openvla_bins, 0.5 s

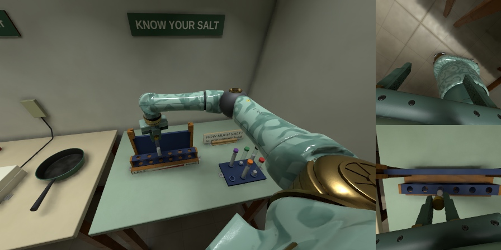R -154 64 608, -9 68 73, 92 -23 32, 22. L -326 560 349, 0 80 60, 79 -37 49, 110. Base. Head -38 37. Camera 1419, 0 -80 -60

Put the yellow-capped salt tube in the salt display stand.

128 156 149 128 128 128 41 128 128 128 128 128 128 255 128 128 128 128 128
